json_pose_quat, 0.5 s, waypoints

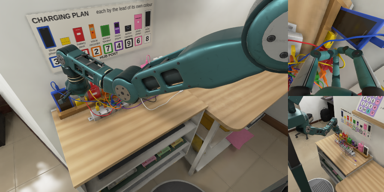R 646 231 110, 61 2 -79, 79 -1 61, 3, tips 0 -4 147, 11 6 152, -11 7 151. Base. Camera 10 283 592, 61 -42 -67, -55 -83 1
{"arm": {"position": [0.646, 0.231, 0.110], "rotation": [0.218, 0.670, 0.670, 0.234], "gripper": 0.003, "thumb": [0.000, -0.004, 0.147], "index": [0.011, 0.006, 0.152], "middle": [-0.011, 0.007, 0.151]}, "base": [0.000, 0.000, 0.000]}

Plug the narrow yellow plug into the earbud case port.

{"arm": {"position": [0.654, 0.232, 0.095], "rotation": [0.224, 0.671, 0.666, 0.235], "gripper": 0.011, "thumb": [0.000, 0.007, 0.140], "index": [-0.016, -0.008, 0.132], "middle": [0.015, -0.009, 0.132]}}
